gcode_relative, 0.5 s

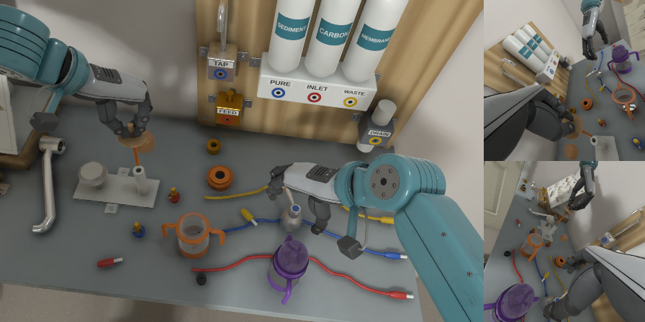R 509 -209 172, 0 0 -100, 34 94 0, 75, tips 15 2 124, 21 92 125, 4 92 125. L 490 90 229, 1 0 -100, -81 59 -1, 1, tips 16 -37 124, 22 -54 125, 4 -53 125. Base. Camera 185 -211 731, 54 18 -82, 42 -90 8

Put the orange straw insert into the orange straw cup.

T1 G91 G1 X0.0 Y0.0 Z0.0 A0.0 B0.0 C0.0 S75.3
T2 G91 G1 X-39.3 Y-106.8 Z-5.2 A-0.1 B-0.1 C-5.5 S0.0
